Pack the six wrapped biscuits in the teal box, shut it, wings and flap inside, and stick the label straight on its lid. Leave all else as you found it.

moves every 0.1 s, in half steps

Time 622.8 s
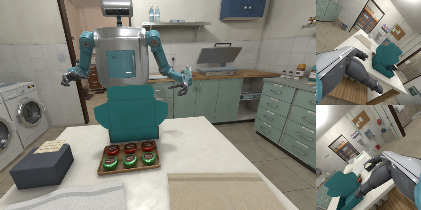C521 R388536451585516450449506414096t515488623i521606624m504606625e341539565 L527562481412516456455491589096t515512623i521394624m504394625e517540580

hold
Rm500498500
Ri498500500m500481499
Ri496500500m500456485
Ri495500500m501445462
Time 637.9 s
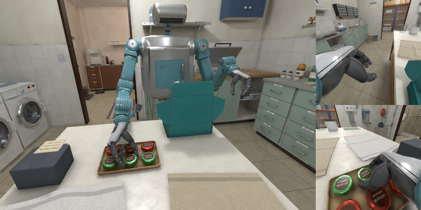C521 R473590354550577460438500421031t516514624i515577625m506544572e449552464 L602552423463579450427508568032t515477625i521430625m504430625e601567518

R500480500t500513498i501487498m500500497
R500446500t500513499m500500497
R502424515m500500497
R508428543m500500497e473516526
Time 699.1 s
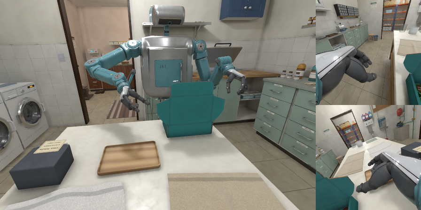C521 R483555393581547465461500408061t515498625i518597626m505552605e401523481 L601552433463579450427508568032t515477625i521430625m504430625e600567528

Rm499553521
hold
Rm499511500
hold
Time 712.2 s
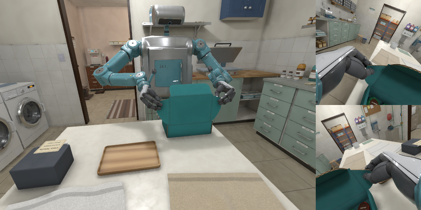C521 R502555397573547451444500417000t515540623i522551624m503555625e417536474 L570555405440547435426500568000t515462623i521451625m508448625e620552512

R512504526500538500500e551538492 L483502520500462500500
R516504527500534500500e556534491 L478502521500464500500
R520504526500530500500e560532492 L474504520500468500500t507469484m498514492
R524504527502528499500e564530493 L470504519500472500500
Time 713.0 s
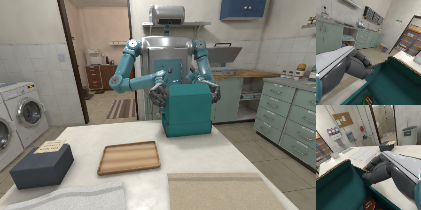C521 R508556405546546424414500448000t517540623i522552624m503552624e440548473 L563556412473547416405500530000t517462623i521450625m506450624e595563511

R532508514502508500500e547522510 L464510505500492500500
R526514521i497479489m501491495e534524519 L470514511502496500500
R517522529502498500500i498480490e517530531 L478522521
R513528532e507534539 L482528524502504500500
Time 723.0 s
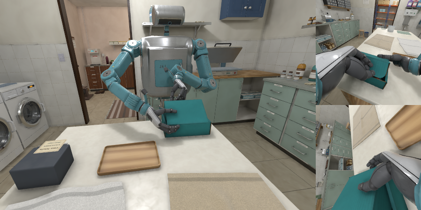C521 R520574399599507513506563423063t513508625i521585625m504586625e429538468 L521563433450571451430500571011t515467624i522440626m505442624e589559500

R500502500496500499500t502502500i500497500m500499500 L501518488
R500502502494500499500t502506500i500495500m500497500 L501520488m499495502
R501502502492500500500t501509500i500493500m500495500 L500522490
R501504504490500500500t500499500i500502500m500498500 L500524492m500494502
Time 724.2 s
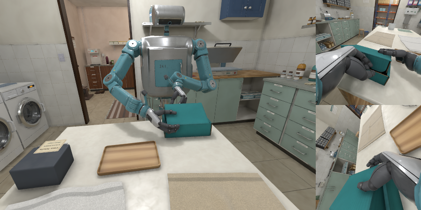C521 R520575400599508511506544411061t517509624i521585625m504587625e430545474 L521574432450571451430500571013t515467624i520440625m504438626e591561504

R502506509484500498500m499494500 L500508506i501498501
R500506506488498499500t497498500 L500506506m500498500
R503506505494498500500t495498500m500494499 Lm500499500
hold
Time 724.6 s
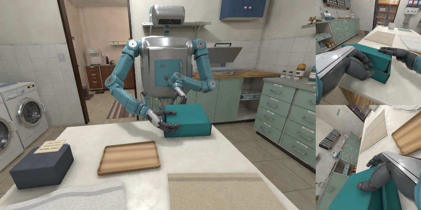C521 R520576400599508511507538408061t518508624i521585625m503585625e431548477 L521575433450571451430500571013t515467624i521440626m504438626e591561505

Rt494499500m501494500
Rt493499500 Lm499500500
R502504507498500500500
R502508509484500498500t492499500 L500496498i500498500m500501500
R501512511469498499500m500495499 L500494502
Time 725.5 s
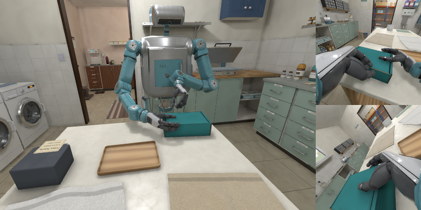C521 R520578402599508508508504400060t515508625i521585625m504582625e441559486 L526571438452573451433506574013t515467624i521438626m504440625e594561506

R501514504476500498500 L572474516493520471500e583470496
Rm500501500 L575474515493520471500e584466502
L573474512493520469500e582462508
Rm500502500 L573474512493520469500e581456512
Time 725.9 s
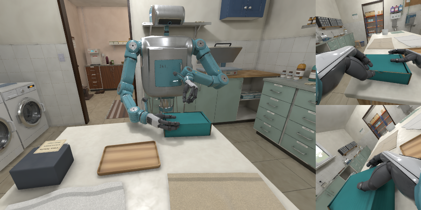C521 R520578402599509508508497400060t517509625i521585625m504583625e445560487 L542565441462580453448523582012t515467624i521439625m504440625e612554506

Rt490500499m500502500 L573474512493520471500e582450516
L569476511492518473500e577450521
L544484507494512482500e548466516
Rt489501499 L516494502e517486506
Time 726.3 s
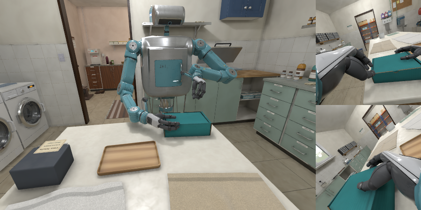C521 R520578402599509508508498400061t517509625i521585625m504584625e445560487 L553561443470583453462534586012t515467624i521439625m504440625e627545510

hold
Rt488501498
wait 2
Rt487501499
L501502496
hold
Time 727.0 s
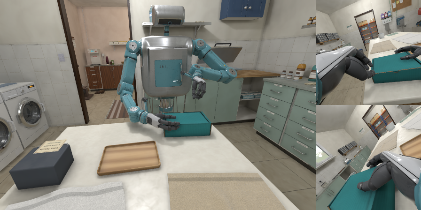C521 R520578402599509508508498400060t517509624i521585625m504584625e445560487 L553562443470583453461534586012t515467624i521439625m504440625e627545510

hold
Rt486500498
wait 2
R500514500492504500500
R500516500485506500500
R500518500484508500500t486501499
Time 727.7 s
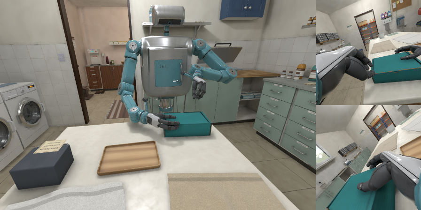C521 R520578401599508506507494400062t516507624i521585625m504584625e446561487 L553562443470583453461534586012t515467624i521439625m504440625e627545510

R502522500485508500500t485502499
R502524500490506500500t484504499
hold
Rt482505498
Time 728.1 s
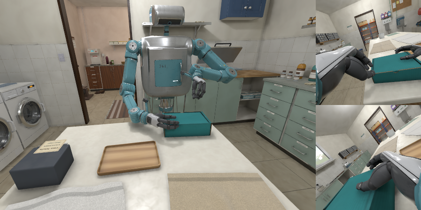C521 R519577401600508503503489401063t518506625i521585625m504584625e448562489 L553561443470583453461535586012t515467624i521439625m504440625e627545510

Rt481505498
Rt481506497
R504512499t492505499i500494500m500495500 L516504492502498500500t500506500i500494500m500493500
R503494497t496510499i500488500m500489500e498500501 L547508487505496503500t500512500i500488500m500488500
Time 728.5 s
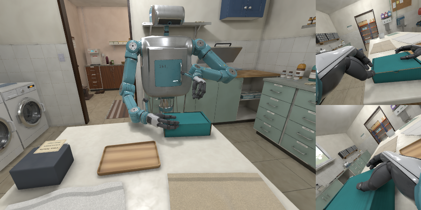C521 R519577401600509503504490401061t518507624i521583625m504583625e447562489 L554562443470583453461534585015t515468624i521438625m504438625e628544510

R491476494489504501500t497513500i500488500m500488500 L570512483506496508500t500517500i500484500m500484500
R474460489484506508500t497512500i500488500m500488500 L576512484504496507500t500518500i500483500m500483500
R457460489478506515500t500511500i500489500m500503500 L573512487504496507500t500516500i500484500m500484500
R445474488476508521500t500510500i500495500m500507500 L573512487504496507500i500490500
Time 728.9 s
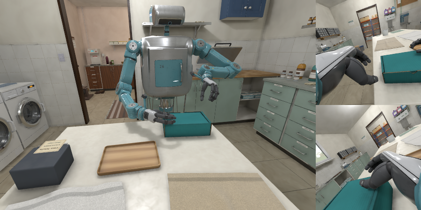C521 R515572399599516498502481402033t515521624i521568625m504571625e440560489 L569564440467583455457529585056t515488624i521418626m504418625e638536519

R441486487474508522500t500509500i500496500 L576512484504496507500e541446535
R439488487473508524500t501509498i500493498m500490499 L576514484507496506500e536446530
R439488489473508524500t500499500i500498500m500498500 L574514485507496506500
R439488489473510526500t500501500m500494500 L574512485504496507500
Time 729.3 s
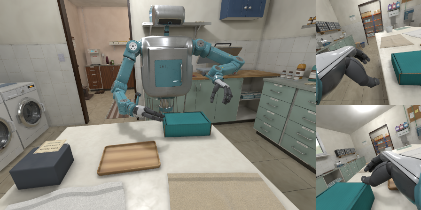C521 R502569396594532488501463407021t516531623i521561624m504571625e432559491 L585567436464583458453523585066t515493624i521413626m504413625e646525525

R439490489473510526500m500496500 L576512486504494507500
R439488487475508525500m500495500 L576512484505494505500
R441490487475508525500m500495500 L576514484505496505500
R439490489473508526500m500496500e474492512 L576512484504496507500
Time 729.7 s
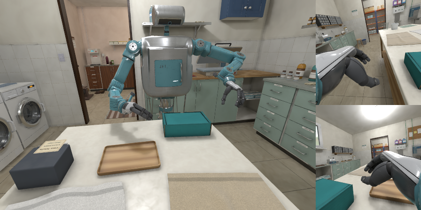C521 R489567393585545474503446416020t515530624i521563625m504567625e427557493 L600569433462583460450518584066t515493624i521413626m504413625e649518530

R439490489473510526500t500506499i500495499m500498500e476492513 L574512485506496508500
R439490489475510525500t501517494i499488496m500496498 L574512485506496508500
R441492489475508525500t500501500i500499500m500499500 L576514486505496505500
R441492489475508527500t499494502i500506502m500499501 L576514486505494505500
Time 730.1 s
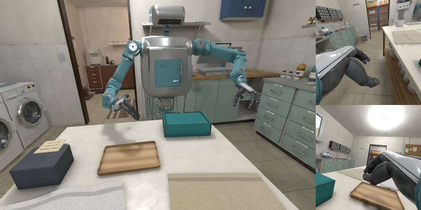C521 R475566391574554460510433427004t516540621i520555623m504563624e422556496 L616572430458582462446511584066t515493624i521413626m504413625e650513532

R441492487473510526500t499490503i501508502 L574512485505494505500
R441492489473510524500 L574512485505496505500
R441492489475508525500 L576512484504496507500
R441492487475508525500 L576514484506496508500
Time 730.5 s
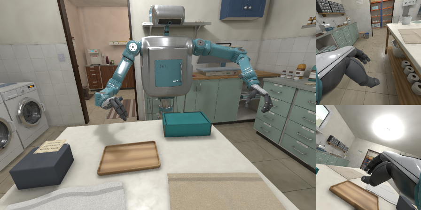C521 R462564388560558445519423440017t515531624i521563625m504563626e422557498 L631575427455582463443506582066t515493624i521413626m504413625e651511531

R441492487475510527500 L574514485507494506500
R441494487475510527500 L574512485505494505500
R455496491479508519500 L559508488503496505500
R478498497 L531504493
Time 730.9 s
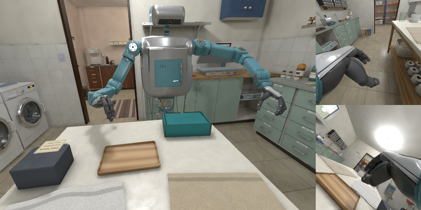C521 R450562385546556431530417452018t515531624i521563625m504563626e423558498 L646577424453581465440500580066t515493624i521413626m504413625e650511527

R494500499
hold
hold
hold
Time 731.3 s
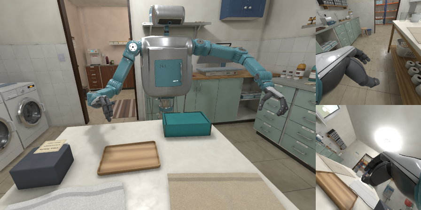C521 R449562385545556430530417453018t515531624i521563625m504563626e424558498 L647577424453581465440500580066t515493624i521413626m504413625e650511527

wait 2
L500500502
hold
R500500500500500502500
hold
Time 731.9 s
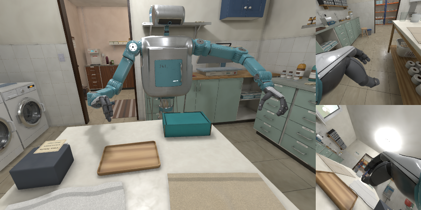C521 R449562385545556430530417453018t515531624i521563625m504563626e424558498 L647577424453581465440500580066t515493624i521413626m504413625e650511527

hold
B500497500
B500488500
L498498500 B500475500
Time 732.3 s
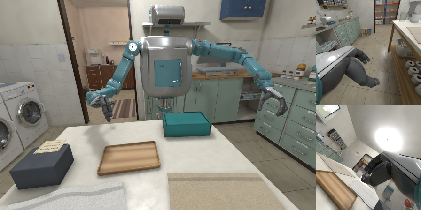C521 R448562384544556430531417453018t515531624i521563625m504563626e421558498 L645578424453581465440500580066t515493624i521413626m504413625e648511527

B500462500
R494502500 B500451500
B500443500
B501439500
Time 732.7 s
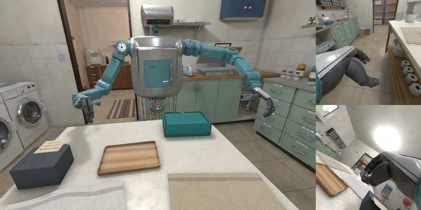C521 R428562382545556430531417453018t515531624i521563625m504563626e401558496 L625577421453581465440500580066t515493624i521413626m504413625e628511524

B501438500
B500440500
B500444500
B500451500
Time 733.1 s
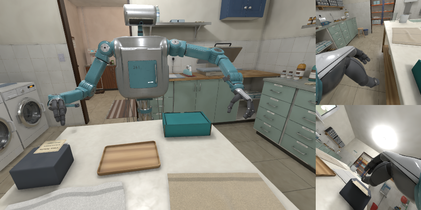C521 R401562378545556430530417453018t515531624i521563625m504563626e375558492 L598577417453581465440500580066t515493624i521413626m504413625e602511521

B500461500
B500472500
B500485500
hold
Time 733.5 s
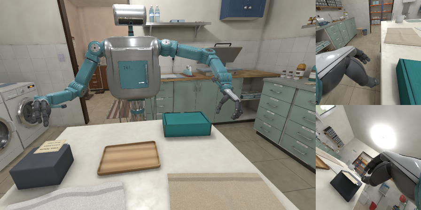C521 R387563377545556430530417453018t515531624i521563625m504563626e362558490 L585577416453581465440500580066t515493624i521413626m504413625e589511519

hold
hold
hold
hold
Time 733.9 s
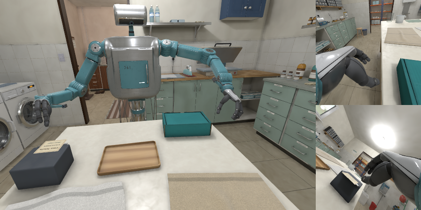C521 R388562377545556430531417453018t515531624i521563625m504563626e363558490 L586577416453581465440500580066t515493624i521413626m504413625e589511519

hold
hold
L484512496500516500500
L467522492500530500500
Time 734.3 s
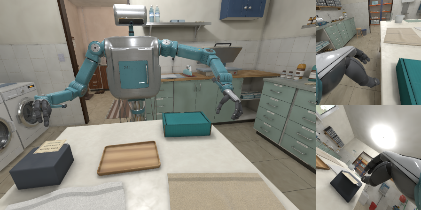C521 R388562377545556430531417453018t515531624i521563625m504563626e362558490 L585578416452581467443500583066t515493624i521413626m504413625e589512518

L459530490500538500500
L459530492500540500500
L457528491500540500500
L457528491500540500500
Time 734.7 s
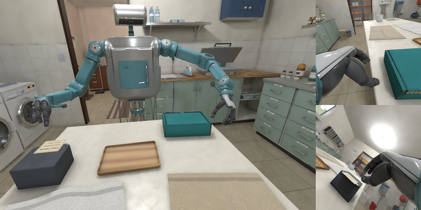C521 R388562377545556430531417453018t515531624i521563625m504563626e362558490 L576584414444581481468500595066t515493624i521413626m504413625e585520513

L455526491500536500500
L452524492500530500500
L456514495500518500500
L461506499
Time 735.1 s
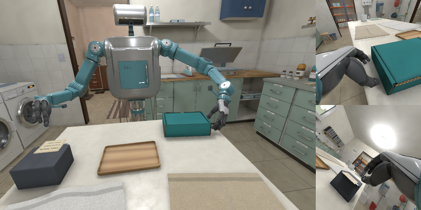C521 R388562377545556430531417453018t515531624i521563625m504563626e362558490 L566589413441581494489500599066t515493624i521413626m504413625e581526507

L457502500
L449502500500498500500
L435500498500496500500
L424500500500494500500e507482498
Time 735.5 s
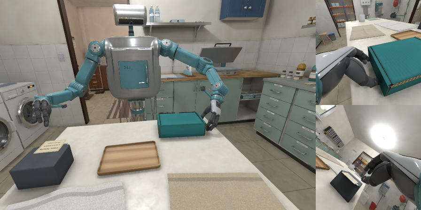C521 R388562377545556430531417453018t515531624i521563625m504563626e362558490 L555589413442581493488500599066t515493624i521413626m504413625e582525508

L414500499500494500500
L412500499500494500500
L410500498500494500500
L410500498500494500500
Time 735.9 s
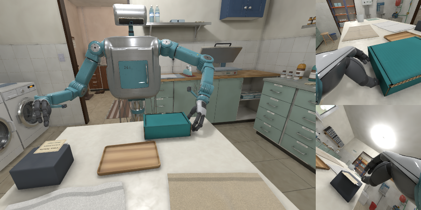C521 R388562377545556430531417453018t515531624i521563625m504563626e362558490 L537589413442581491484500599066t515493624i521413626m504413625e582522504

L408500498500494502500t501501501
L410500496500494502500
L413498495
L414498491
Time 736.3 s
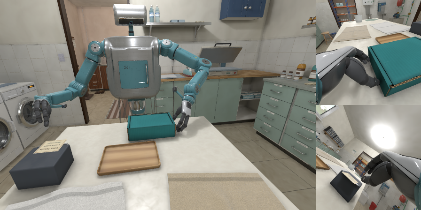C521 R388562377545556430531417453018t515531624i521563625m504563626e362558490 L518589412442581489480500598067t515494625i521413626m504413625e577529502

L418500492t500496500i500502500m500502500
L426500492t500490500i500506500m500503500
L441500496t501485499i500509500m500505500
L458498496t501489499i500507500m500503500
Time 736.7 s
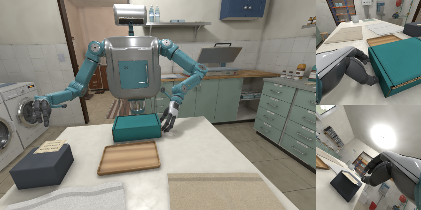C521 R388562377545556430531417453018t515531624i521563625m504563626e362558490 L503589411442581489480500598054t515486625i521418626m504415625e570536498

L494486500498500500500t500508500i500494500m500497501
L526470502496504499500t499512500i501490499m500496500
L531460500490512500500i500493500
R502502499 L514458495484522498500e527460499
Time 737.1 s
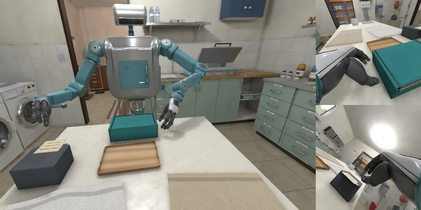C521 R388562377545556430531417453018t515531624i521563625m504563626e362558490 L505583411442581488484504599065t515492625i521412625m504413625e572534498

R504516493 L502458492480526499500i500501500e521460491
R506532485 L499458489480526499500
R509538482 L499458489480526499500
R511540480 L497456489480526499500
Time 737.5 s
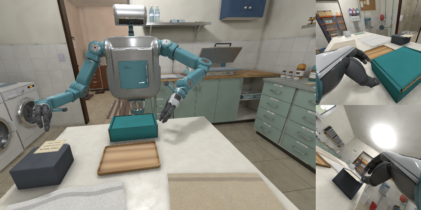C521 R389568374545556430530417453018t515531624i521563625m504563626e366559488 L505575409441579487503518598066t515493624i521413625m504413625e576525496

R511542480 L482446489484520498500
R511540482 L463438491490512500500
R507526489 L467454494
L486480497498502500500
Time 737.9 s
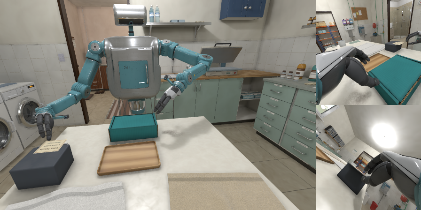C521 R391575371545556430530417453018t515531624i521563625m504563626e372559483 L499564407440579486513526596066t515493624i521413625m504413625e576520492

hold
hold
R500500500
R503500495 Lt500495500i500506500m500505500
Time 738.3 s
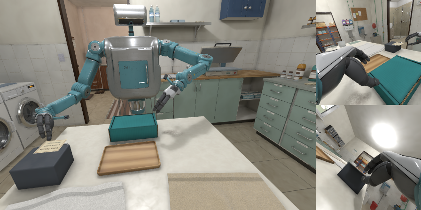C521 R392575371545556430531417453018t515531624i521563625m504563626e372559483 L499563407440579486513527595065t515493624i521413625m504413625e576520492

R510500486 Lt500489500i500511500m500511500
R516502477 Lt500488500i500512500m500512500
R517502473 Lt500489500i500512500m500512500
R515502475 Lt500490500i500512500m500512500
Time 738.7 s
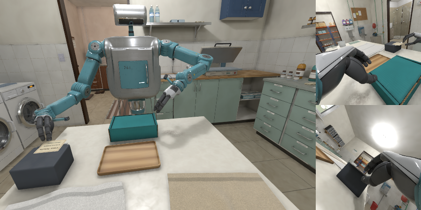C521 R395576366545556430531417453018t515531624i521563625m504563626e374557478 L499563407440579486513527595038t515480624i521428625m504428625e576520492

R515502475 Lt500491500i500512500m500512500
R514500479 Lt500490500i500507500m500510500
Lt500491500i500505500m500505500
Lt500496500i500503500m500503500
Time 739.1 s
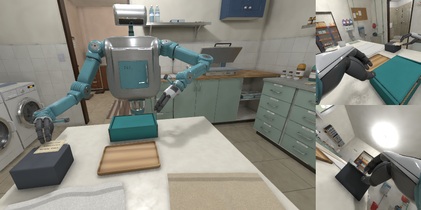C521 R397576363545556430531417453018t515531624i521563625m504563626e377555474 L499563407440579486513527596016t515469625i521438625m504439625e576520492

Li500501500m500501500
R500500500 Lt500496499i500504499m500502499
Lt500498500i500501500m500501500
Lt500497500i500502500
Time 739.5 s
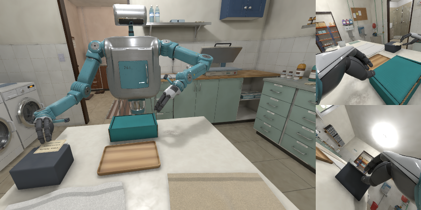C521 R397576363545556430531417453018t515531624i521563625m504563626e377555474 L499563407440579486513527595011t515466624i521441625m504440625e576520492

Lt500500501i500499500
Lt500501500
Lt500501500i500499500
R500502500
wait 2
Rt500501500i500499500m500497499
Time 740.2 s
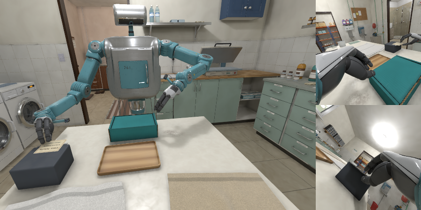C521 R397576363545556430531417453018t515531624i521563625m504563626e377555474 L499563407440579486513527595012t515467625i521440625m504440625e576520492

Rt500504500i500496500m500494499
Rm500495500
Rt500504500i500496500m500496500
Rt500504500i500496500m500496500
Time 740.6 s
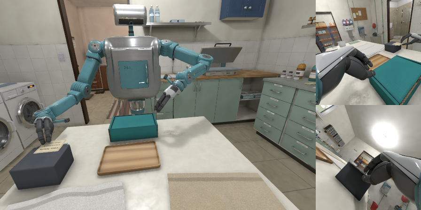C521 R397576363545556430531417453008t515535624i521559625m504557625e377555474 L499563407440579486513527595012t515467625i521440625m504440625e576520492

Ri500496500m500495500
Rt500504500i500495500m500496500
Rt500504500i500495500
Rt500504500i500495500m500501500
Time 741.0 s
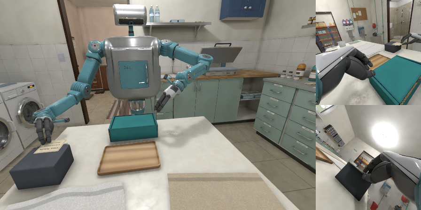C521 R397576363545556430530417453001t515538625i522555626m504554626e377555474 L499563407440579486513527595012t515467625i521440625m504440625e576520492

Rt501510496i499493497m500496498
R502502499t503522490i498485493m501491496
Rt504532482i498477487m501487493
Rt504530484m501489494
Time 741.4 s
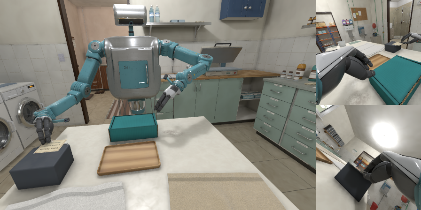C521 R397575362545556430530417453000t515543623i520554625m505552624e377555474 L499563407440579486513527595012t515467625i521440625m504440625e576520492

Ri499476487m500489494
hold
Ri499477488e485498502
Re474494504
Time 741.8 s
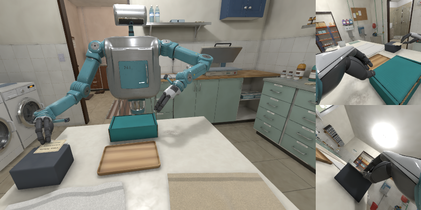C521 R397575362545555430530417454000t515543623i521553625m503551624e376555474 L499563407440579486513527595012t515467625i521440625m504440625e576520492

R500506502e473492501
Re475490502 L500500500
R500500500509500506500
R503494497518500511500
